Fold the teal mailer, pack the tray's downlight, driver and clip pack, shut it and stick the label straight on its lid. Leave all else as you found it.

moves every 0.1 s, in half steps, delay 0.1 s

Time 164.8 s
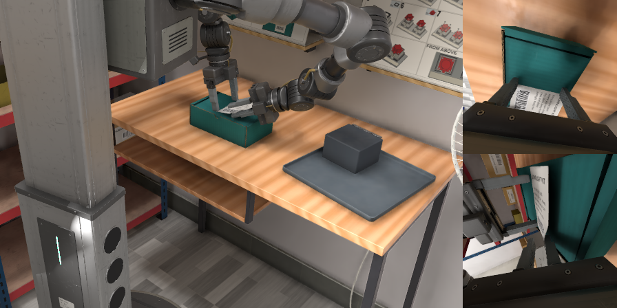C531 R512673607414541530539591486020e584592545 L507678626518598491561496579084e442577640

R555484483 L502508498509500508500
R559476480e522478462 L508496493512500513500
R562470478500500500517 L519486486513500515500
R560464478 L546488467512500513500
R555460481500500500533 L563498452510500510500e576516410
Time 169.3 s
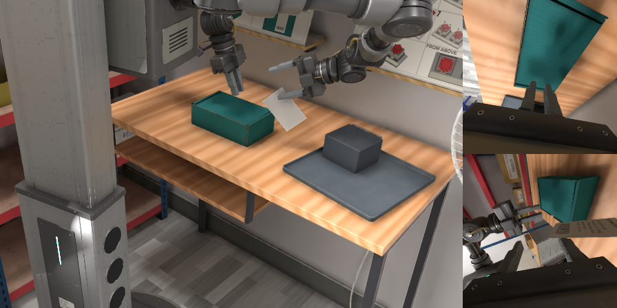C531 R540646598414541531539591486070e596570524 L517662616537593491551488585017e438575644

L536478465473490452500
R500496500 L538484467473490453505e433580508
L535486470471492453500e439584498
L530488472471492453504e441590488
L525492477473494455500e447590479
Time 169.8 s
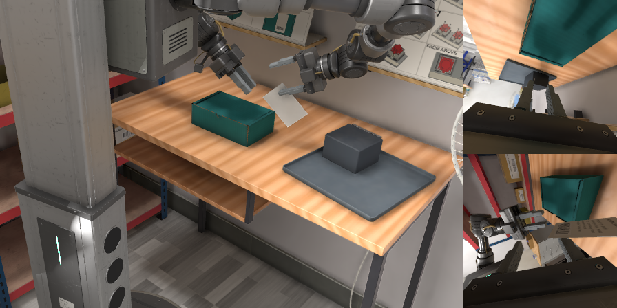C531 R540643597414541531539591486070e596569523 L526656608571567477539491592026e421592648

L518494483475496462500e458578475
L510496490481496472500e470556479
L505498495489498483500e483536484
hold
L502500498498500498500
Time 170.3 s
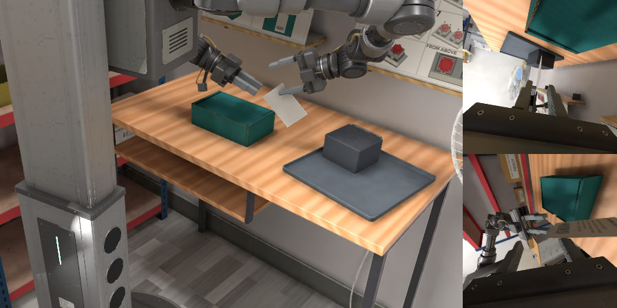C531 R540643597414541531539591486070e596569523 L530655604587540471533497594030e412608643

L500500498500500498500
hold
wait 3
R498498500
hold
hold
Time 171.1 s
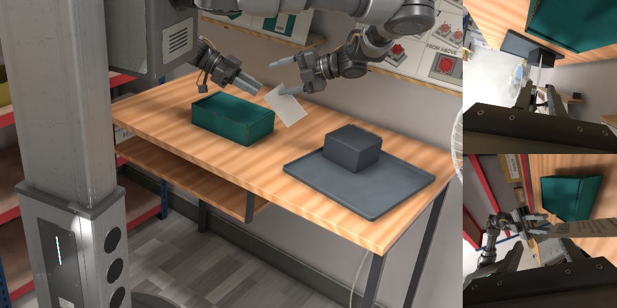C531 R540643597414541530539591486070e596569523 L530655604587539470533497594030e412609643

hold
L513504497498500500500
L524510491
L531514488498500502500
L531514486498500502500
